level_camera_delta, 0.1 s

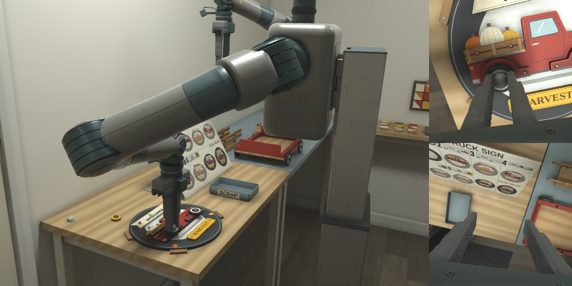R 35 157 1643, 0 100 0, 35 0 94, 75. L -116 588 1065, 0 100 0, 51 0 86, 22. Base. Camera 636, 1 29 96, 100 -2 0

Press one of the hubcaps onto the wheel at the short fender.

R500500500 L500499501500500500521 B500500500
